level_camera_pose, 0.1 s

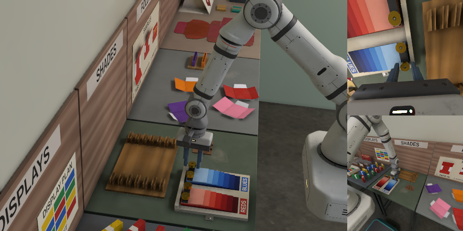R 116 1016 1408, 0 100 0, -97 0 25, 32. Base. Camera 1067, 3 51 86, 100 -5 0
R529754602500600500403500525032 B500500500

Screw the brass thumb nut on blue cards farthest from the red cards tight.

R529754602500600501403500476032
